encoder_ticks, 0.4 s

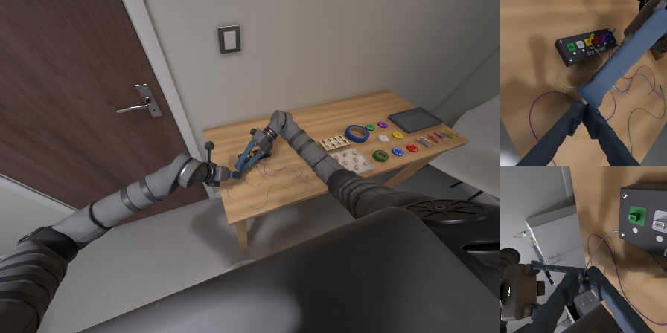R joints 33 27 -25 77 -124 124 151, 486 -122 62, -33 82 -47, 2 -49 -87, 14. L joints 51 26 -76 111 -149 66 28, 463 -101 49, 24 -63 -74, -61 -69 38, 0. Camera 89 -24 618, 56 -20 -80, -33 -94 0
2421,2360,1760,2927,636,3458,3771,14,2628,2345,1188,3315,347,2801,2366,0

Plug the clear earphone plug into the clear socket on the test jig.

2427,2348,1753,2907,632,3449,3764,14,2628,2345,1188,3315,348,2801,2365,0
